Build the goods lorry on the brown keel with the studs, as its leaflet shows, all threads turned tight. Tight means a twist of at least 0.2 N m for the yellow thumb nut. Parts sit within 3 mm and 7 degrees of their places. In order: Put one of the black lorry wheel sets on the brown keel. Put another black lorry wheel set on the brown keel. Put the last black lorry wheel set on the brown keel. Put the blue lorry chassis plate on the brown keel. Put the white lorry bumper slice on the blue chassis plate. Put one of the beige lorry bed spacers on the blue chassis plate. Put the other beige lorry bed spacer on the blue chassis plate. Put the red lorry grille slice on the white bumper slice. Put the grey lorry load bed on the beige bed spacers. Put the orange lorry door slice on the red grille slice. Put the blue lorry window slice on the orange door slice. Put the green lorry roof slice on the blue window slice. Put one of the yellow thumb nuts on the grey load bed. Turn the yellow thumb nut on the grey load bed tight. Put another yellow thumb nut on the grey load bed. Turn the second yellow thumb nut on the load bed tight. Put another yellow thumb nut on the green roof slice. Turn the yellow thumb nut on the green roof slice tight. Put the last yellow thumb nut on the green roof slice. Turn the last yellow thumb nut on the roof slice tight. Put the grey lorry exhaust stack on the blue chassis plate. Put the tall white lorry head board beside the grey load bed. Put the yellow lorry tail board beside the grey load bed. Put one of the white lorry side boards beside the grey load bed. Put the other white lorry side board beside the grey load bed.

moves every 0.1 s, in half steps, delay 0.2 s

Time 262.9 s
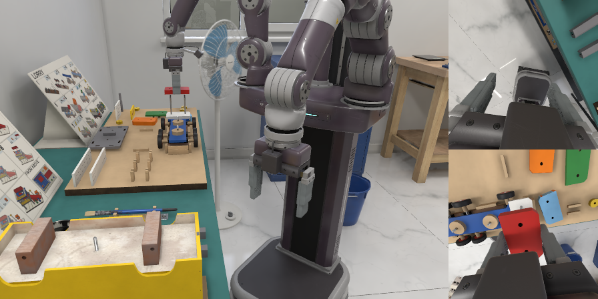C523 R455579574500600500487500599057e497469558 L528592398500600500421500561094e561491440

hold
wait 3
R503498499
hold
hold
hold
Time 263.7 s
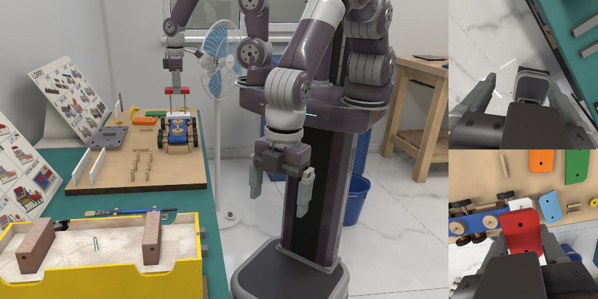C523 R455579574500600500487500599057e497469558 L528592398500600500421500561094e561491440

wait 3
R504504502
R504512502
R502516501
R500516500
R501514503
R502512505
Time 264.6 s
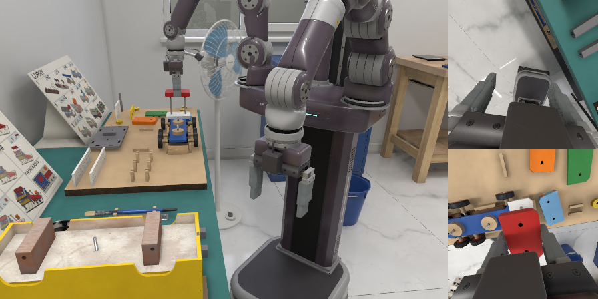C523 R455582574500600500487500599057e495470558 L528592398500600500421500561094e561491440

R504506500
R504502495
R501500498
R497500501
R504498502
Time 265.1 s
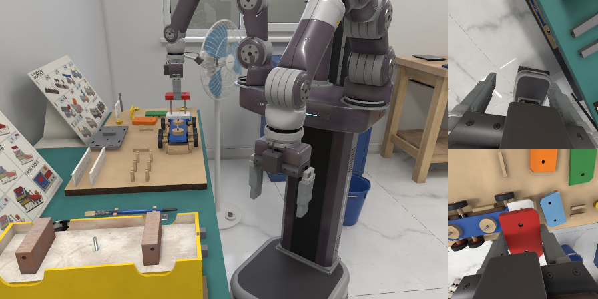C523 R455585574500600500487500599057e494471559 L528592398500600500421500561094e561491440

R508498502
R506502501
R502504501
hold
hold
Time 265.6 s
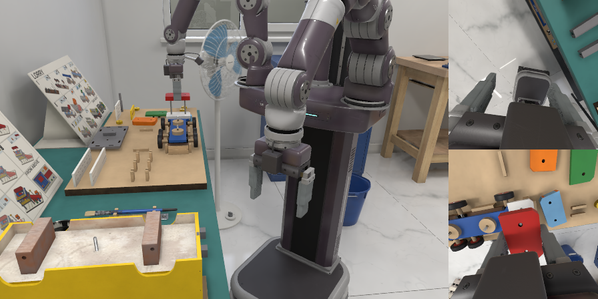C523 R455585574500600500487500599057e493471559 L528592398500600500421500561094e561491440

hold
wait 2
R502510501
R502522501
R502534501
R504542502
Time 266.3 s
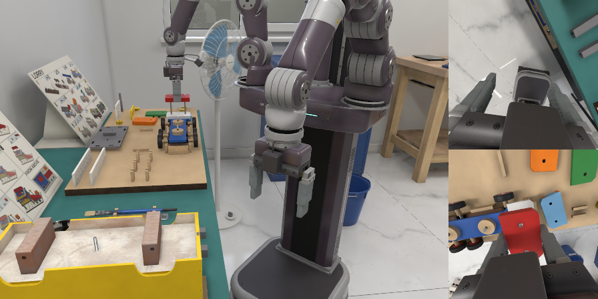C523 R455587574500600500487500599057e492472559 L529592398500600500421500561094e561491440

R502546501
R502542501
R502530501
R504518502
R504508502
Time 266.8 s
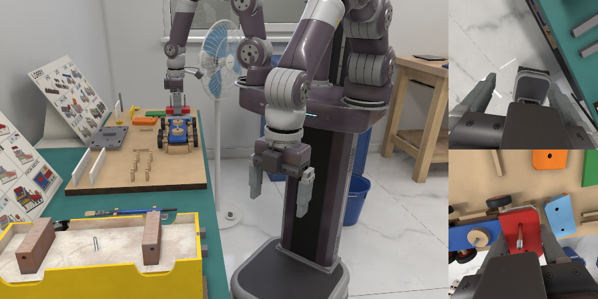C523 R455599574500600500487500599057e484479562 L528592398500600500421500561094e561491440

R502500501
hold
hold
R502500501500500500511
hold
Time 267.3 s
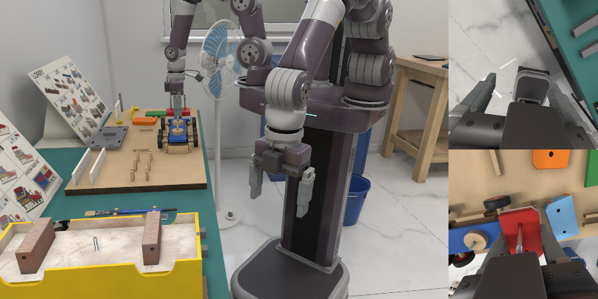C523 R455601574500600500487500599057e483480563 L529592398500600500421500561094e561491440

hold
hold
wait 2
R502484501
R502466501
R503442499
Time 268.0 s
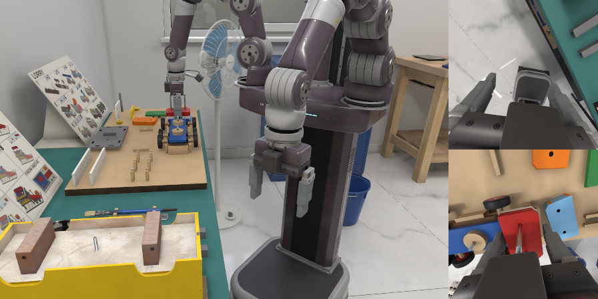C523 R455601574500600500487500599068e483480563 L528592398500600500421500561094e561491440

R504424500
R503414499
R497416496
R473434483
R448454469498500499462
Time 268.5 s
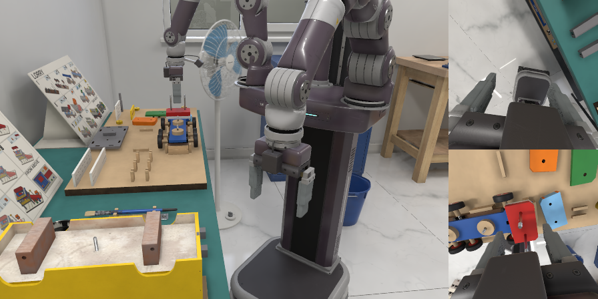C523 R455585574500600500487500599068e493471559 L529592398500600500421500561094e561491440

R430488456
R422514450
R416528448
R416532448
R418534448
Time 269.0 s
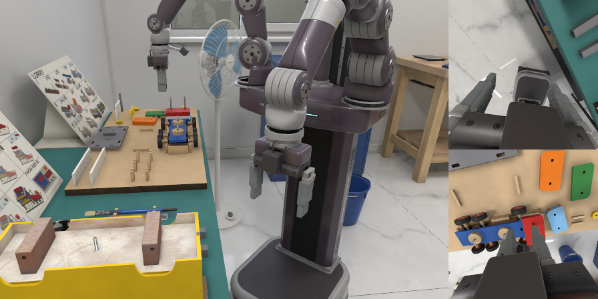C523 R441577565500600500488500599030e489471555 L528592398500600500421500561094e561491440

R418534448
R418534448
R419536447
R420540449
R425544452
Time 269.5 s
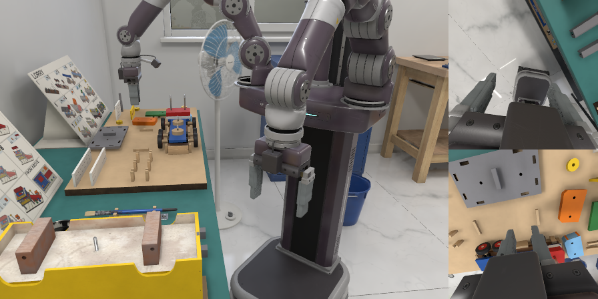C523 R418586552501600500488500599030e470484549 L528592398500600500421500561094e561490441

R437554460
R451560468
R472554480
R489538490
R499518497
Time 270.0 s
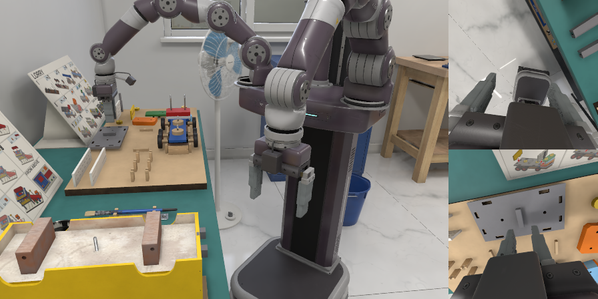C523 R398600540501600500488500599030e454505543 L528592398500600500421500561094e561490441

R503506499
hold
hold
hold
R504512502
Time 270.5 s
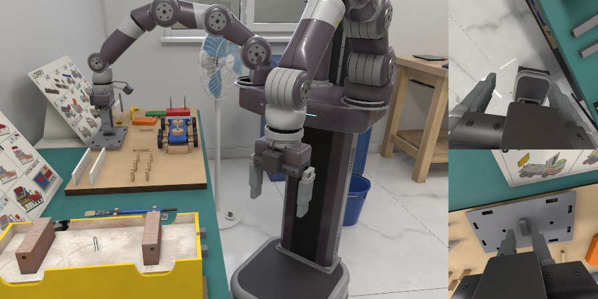C523 R397604540500600500488500599030e454507542 L528592398500600500421500561094e561490441

R504524502
R502526501
R502522501
R502512501
hold
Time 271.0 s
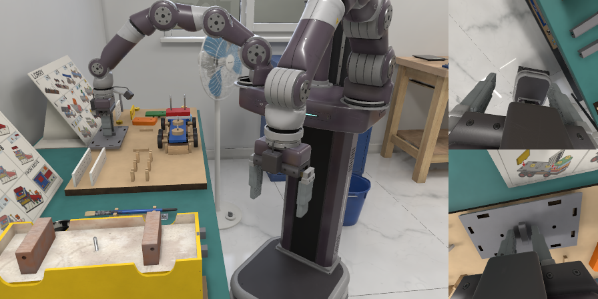C523 R397610540500600500487500599030e453510542 L528592398500600500421500561094e561490441

hold
R504496502500500500477
hold
hold
hold
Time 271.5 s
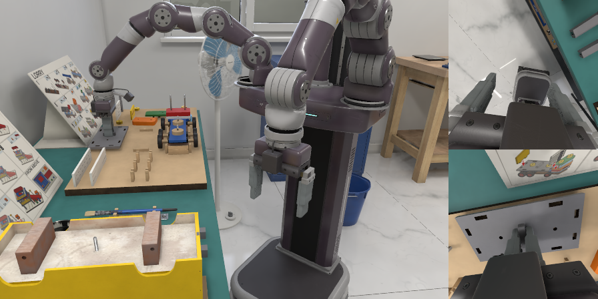C523 R397611540500600500487500599012e452511543 L528592398500600500421500561094e561490441

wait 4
R503496499
hold
R503496499
hold
hold
R504482500
R511466501
R533452500
R563448498
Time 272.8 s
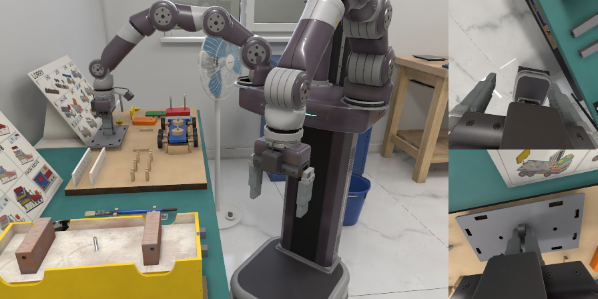C523 R398609540500600500488500599012e453510542 L528592398500600500421500561094e561490441

R583452497
R594458498
R599464500
R602468499
R603470497
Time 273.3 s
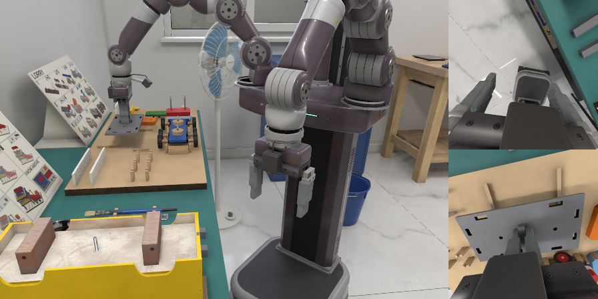C523 R416597539499600500487500599012e464492542 L529592398500600500421500561094e561490441

R603470497501500498500
R605470498
R602472499
R598480499
R591492498
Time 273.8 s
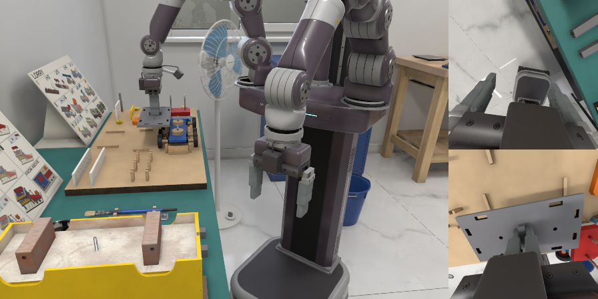C523 R443590538499600500487500599012e482477542 L528592398500600500421500561094e561491441

R564508499
R535518501
R513514501
hold
hold
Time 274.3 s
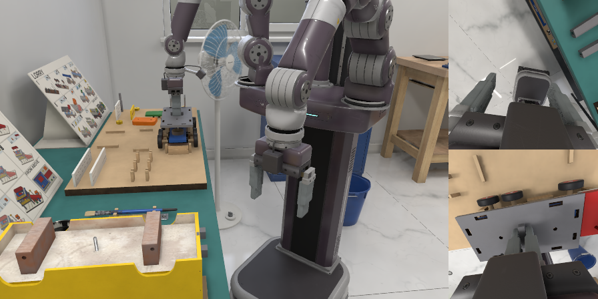C523 R459591537500600500487500599012e493472542 L529592398500600500421500561094e561491440

hold
hold
hold
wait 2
R502500501
hold
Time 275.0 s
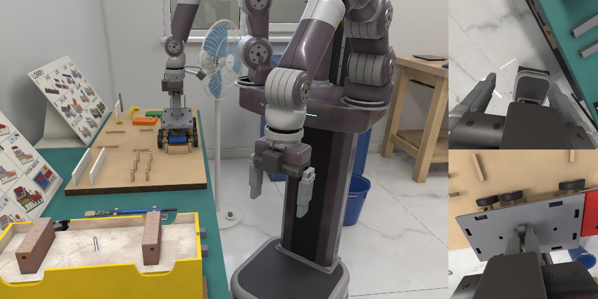C523 R459591538500600500487500599012e492472542 L528592398500600500421500561094e561491441

hold
hold
R502504501
R502510501
R502514501
R502516501
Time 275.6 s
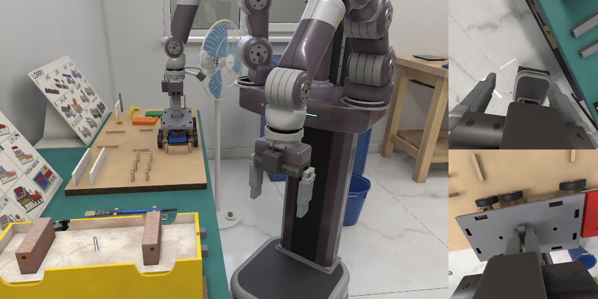C523 R459592538500600500487500599012e492473542 L529592398500600500421500561094e561491441

R501516503
R502512505
R502506501
R503502495
R499500497
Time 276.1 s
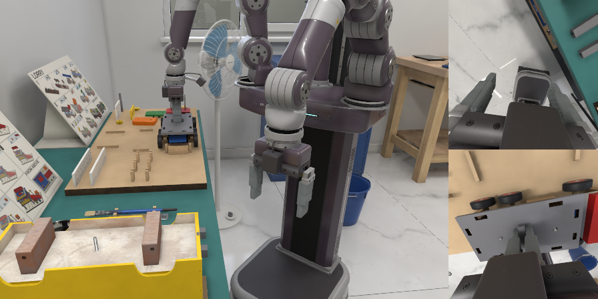C523 R459597538500600500487500599012e488476542 L528592398500600500421500561094e561491441

R497498501
R501498503
R505498503
R505504503
R502506501
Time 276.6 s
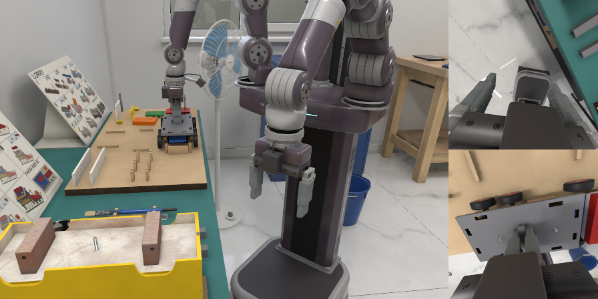C523 R459597537500600500487500599012e487476541 L529592398500600500421500561094e561491440

R500504500
hold
hold
hold
R502500501500500500513
hold
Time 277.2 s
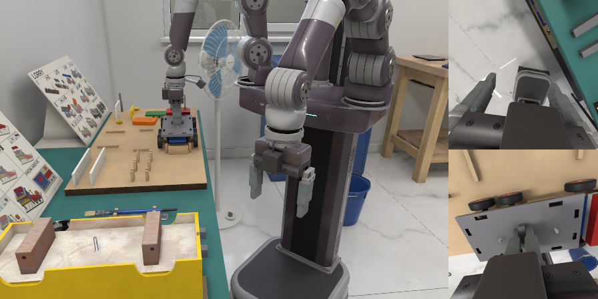C523 R459598537500600500487500599012e487477541 L529592398500600500421500561094e561491441

hold
hold
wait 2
R502482501
R501464503
R499442506
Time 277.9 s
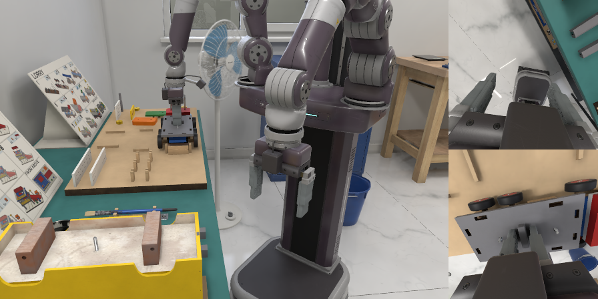C523 R459598537500600500487500599025e486477541 L529592398500600500421500561094e561491441

R491430514500502500500
R471444537500504500500
R450472560500506500540
R438504575501506498540
R435524578501506498540
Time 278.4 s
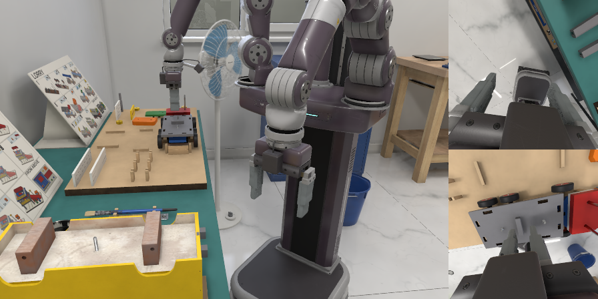C523 R455584543499600500489500599025e494470546 L529592398500600500421500561094e561491440

R434532580502506501520
R436534580502506501500
R438534581502508501500
R439534579503508504500
R437534579503506504500
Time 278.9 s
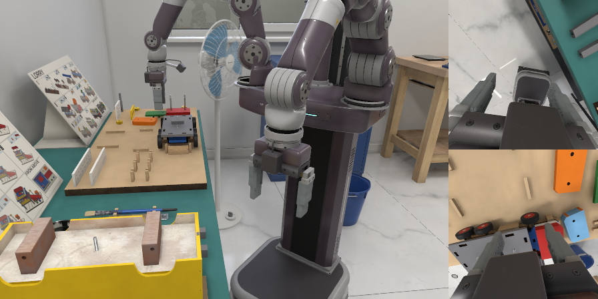C523 R439590561501600499494501600074e481478554 L528592398500600500421500561094e561491440

R438538577502506501500
R443544570502506501500
R452548561503506504500
R470542541
R488534521
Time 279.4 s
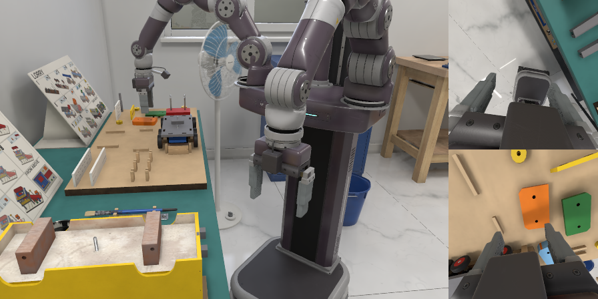C523 R423600582502600499501501600074e467493566 L528592398500600500421500561094e561491440

R497518507
hold
hold
hold
hold
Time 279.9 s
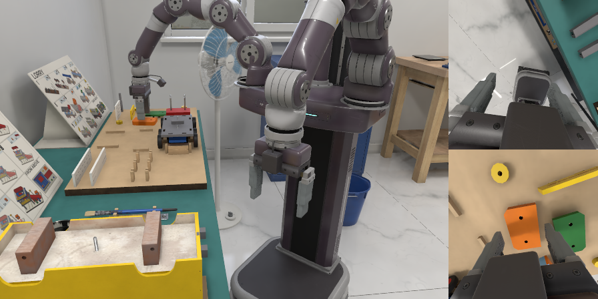C523 R418608587500600500502500600074e463500570 L528592398500600500421500561094e561491440

R502514501
R502528501
R504530502
R504524502
R502514501
hold
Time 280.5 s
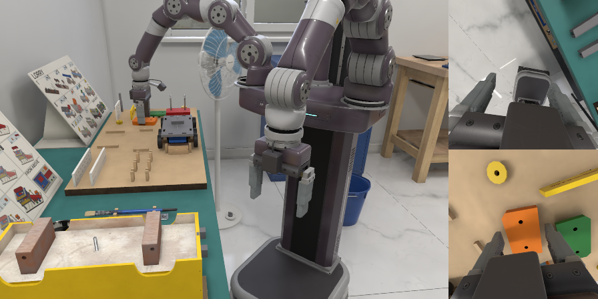C523 R418613587500600500502500600074e461503571 L528592398500600500421500561094e561491440

hold
R504496500500500500475
hold
hold
hold
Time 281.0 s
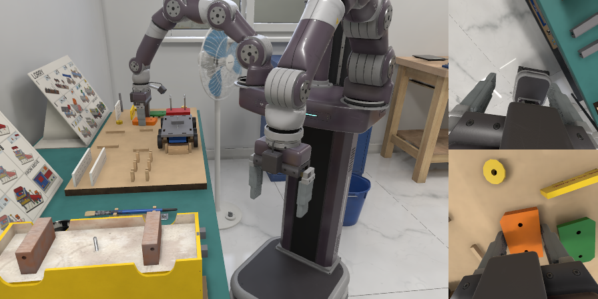C523 R418615588500600500502500600058e461505571 L528592398500600500421500561094e561491440

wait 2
R502482501500502500490
R507466503500508500500
R521450512500528500500
R534444522500548500500
R542450528498560499500
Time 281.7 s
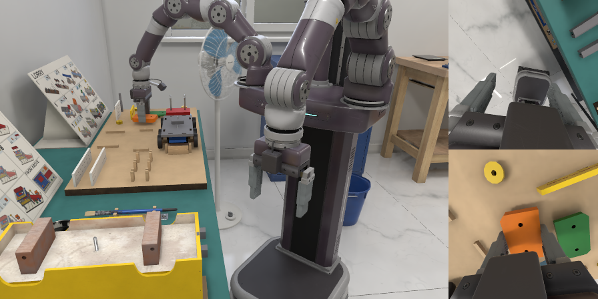C523 R419610588500600500508500600057e462502571 L528592398500600500421500561094e561491440

R546460530498564499500
R545466532500566500500
R545468532500566500500
R546468530499566497500
R544468529499566497500
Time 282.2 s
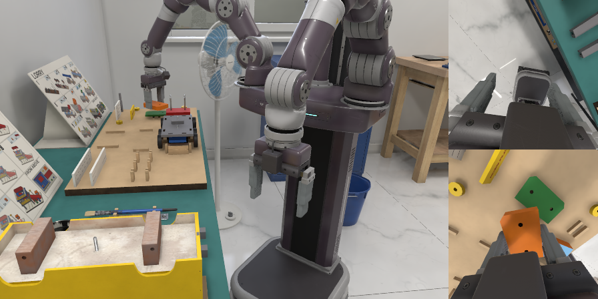C523 R430599596499600500561500580057e471491573 L528592398500600500421500561094e561491440

R544468525500566500500
R542468519500566500500
R537470511501566498500
R534470503501566498500
R532468493500566500500
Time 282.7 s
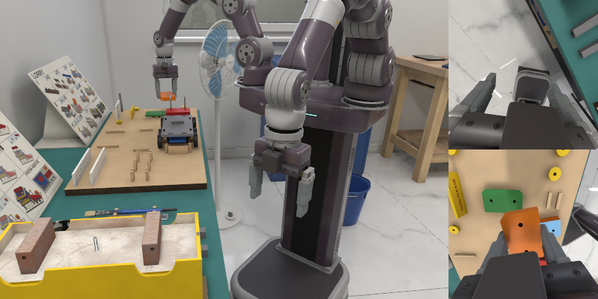C523 R441591602500600500596500529057e480484576 L528592398500600500421500561094e561491440

R529468485500564500500
R525468474498564499500
R522468466498566499500
R521468459500566500500
R519470454500566500500
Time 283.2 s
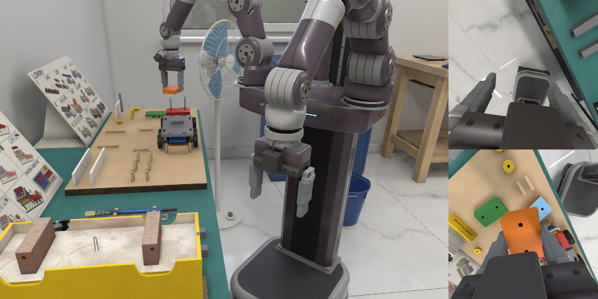C523 R448583598500600500595500468057e488477571 L528592398500600500421500561094e561491440

R517470450498566499500
R517468450497566501500
R517470450497566501500
R517476450498566499500
R517492450498564499500
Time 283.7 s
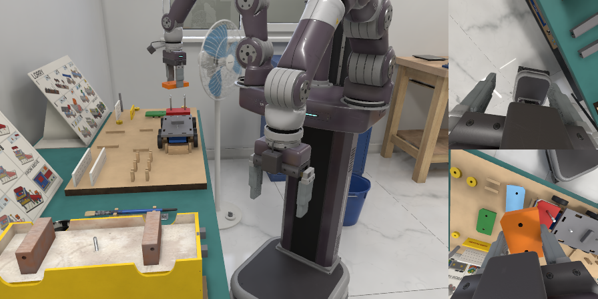C523 R452575585500600500558500418057e496470563 L528592398500600500421500561094e561491440

R517510455500558500500
R511524472500538500500
R505530489498518499500
R504520497
hold
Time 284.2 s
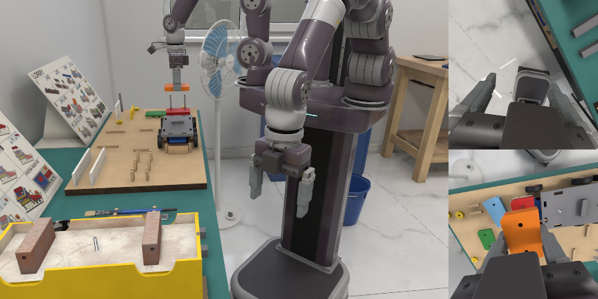C523 R455577574500600501514500401057e499468557 L529592398500600500421500561094e561491440

hold
hold
R502498501
hold
hold
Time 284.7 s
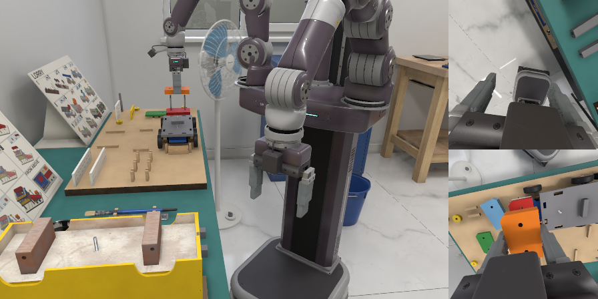C523 R456579574500600500512500401057e497469558 L529592398500600500421500561094e561491440

hold
R502504501
R503510499
R503516499
R504516502
R503514504
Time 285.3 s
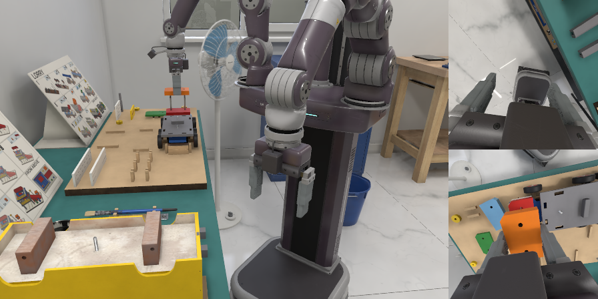C523 R455580574501600500512500401057e496470558 L528592398500600500421500561094e561491440

R503512504
R502508501501500503500
R502502496
R501500498
R497500501
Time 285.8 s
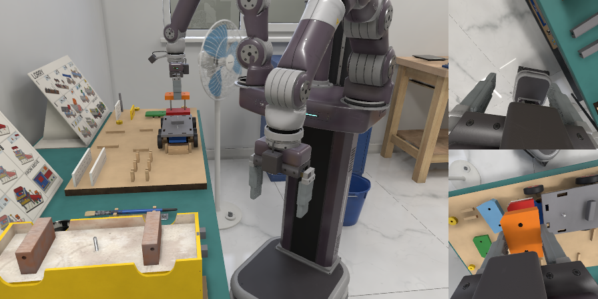C523 R455584574500600500513500401057e494471559 L528592398500600500421500561094e561491440

R503500504
R507500503
R506502501
R502502501
hold
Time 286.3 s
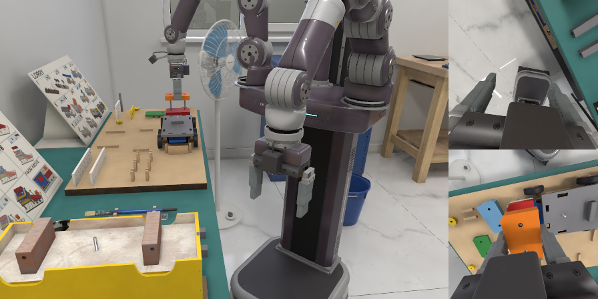C523 R456585574499600500513500401057e494471559 L528592398500600500421500561094e561491440

hold
R502498501
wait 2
R502512501
R500526500
R502538501
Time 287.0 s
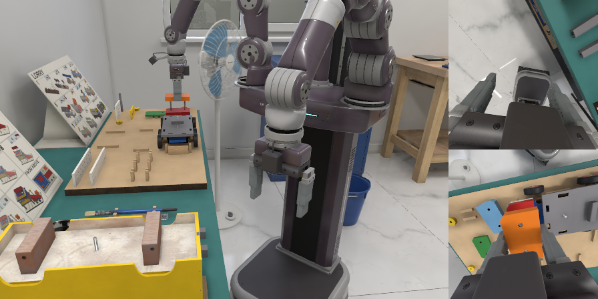C523 R456586574500600500513500401057e494472559 L528592398500600500421500561094e561491440

R502542501
R502536501
R502522501
R502508501
hold
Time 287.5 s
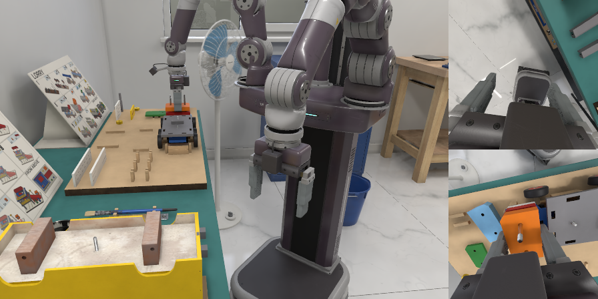C523 R455596574500600500513500401057e487477561 L528592398500600500421500561094e561491440

R502500501
hold
R502500501500500500511
hold
hold
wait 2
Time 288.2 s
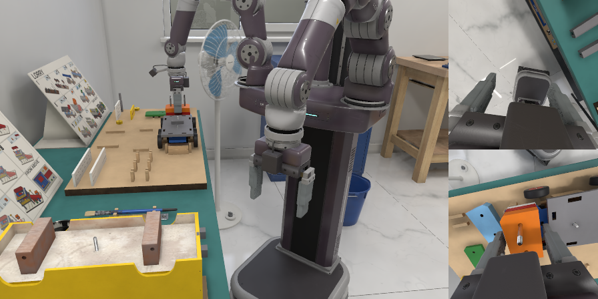C523 R455597574500600500513500401068e486478562 L528592398500600500421500561094e561491440

hold
R503480499
R503460499
R504436502
R504420502
R503410504500498500500
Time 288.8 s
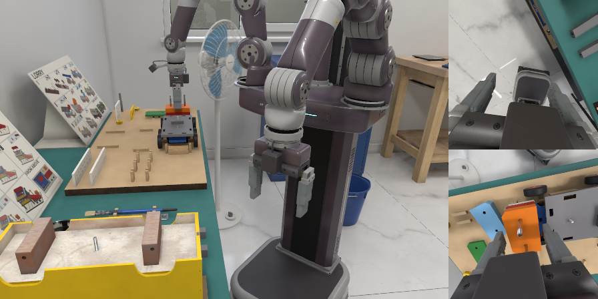C523 R455591574500600500513500401068e489475561 L528592398500600500421500561094e561491440

R501414512498496499500
R499452544498486499500
R497498573501476498491
R494540583501474498500
R496568575500478500500
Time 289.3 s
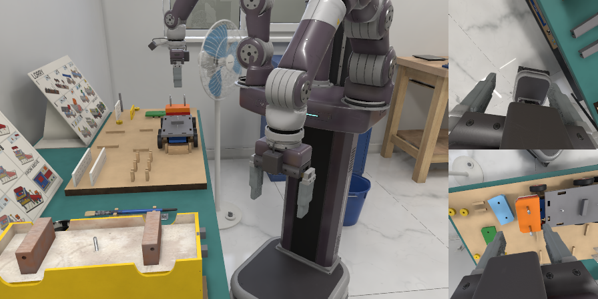C523 R455573580499600500520500402068e500467558 L529592398500600500421500561094e561491440

R499582555502484501500
R502584534502488501500
R503568517
R504548506
R502524501
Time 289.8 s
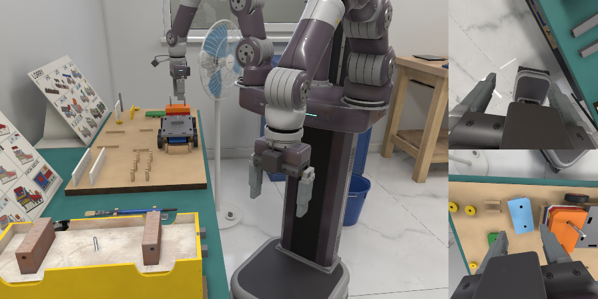C523 R454592594500600499535499406059e489477571 L528592398500600500421500561094e561491440

hold
hold
R504498500
hold
hold
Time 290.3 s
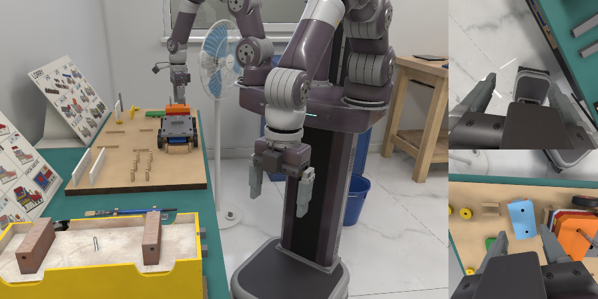C523 R454597595500600500535500406059e485481573 L528592398500600500421500561094e561491440

hold
R502510501
R503522499
R503538499
R502550501
R502552501
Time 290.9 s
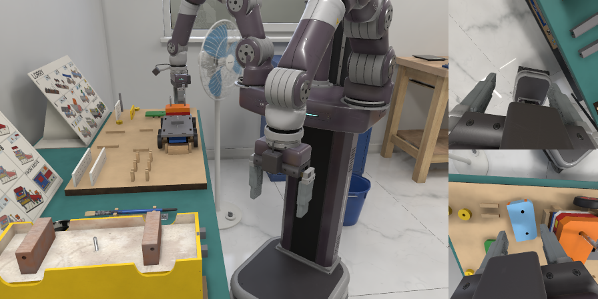C523 R454599595500600500535500406059e484483574 L528592398500600500421500561094e561491440

R504546502
R504534502
R503520499
R503508499
hold
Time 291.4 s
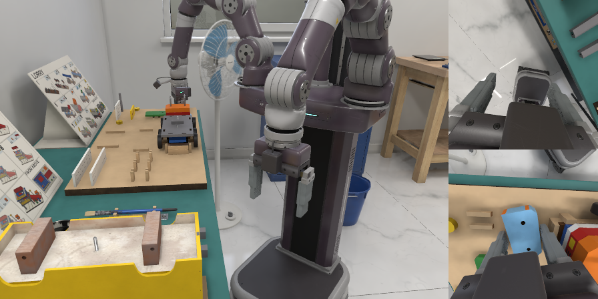C523 R454612595500600500535499406059e478492578 L528592398500600500421500561094e561491440

hold
R502498501500500500484
hold
hold
hold
